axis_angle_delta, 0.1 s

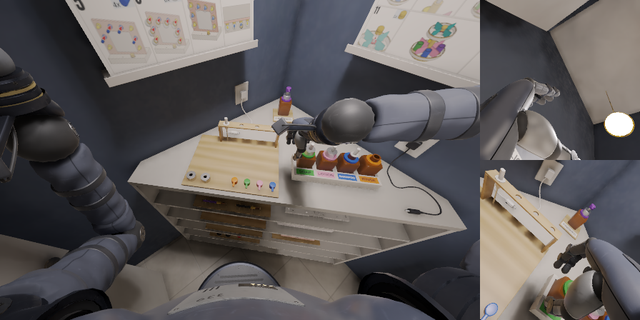R 450 -179 1030, 5 -1 -100, 100 -4 5, 44, tips 15 17 124, 24 76 125, 6 76 125, -10 40 66, -21 39 59. L 344 219 1435, 33 -63 70, 20 -68 -71, 96, tips 15 12 123, 21 -106 124, 4 -106 125, -13 -107 122, -28 -104 102. Camera 126 -3 1393, 62 -3 -78, -4 -100 0

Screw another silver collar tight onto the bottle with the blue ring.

right position: -0.1 5.4 -1.7; rotation: 0.01 0.14 0.99 3.5; gripper: 4.4; thumb: 0.0 0.0 0.0; index: 0.0 0.0 0.0; middle: 0.0 0.0 0.0; ring: 0.0 0.0 0.0; little: 0.0 0.0 0.0
left position: 0.0 0.0 0.0; rotation: 0.71 -0.50 -0.49 0.1
